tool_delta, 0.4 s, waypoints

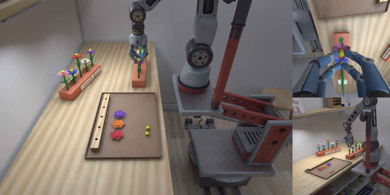R -36 487 1005, 1 98 18, -100 0 5, 11, tips 18 -13 147, 18 14 147, -18 6 146, -18 -7 146. Base. Camera 658, 1 60 80, 100 -1 0

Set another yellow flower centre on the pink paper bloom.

R500500501500500500505t500497500i500503500m500503500r500497500 B500500500
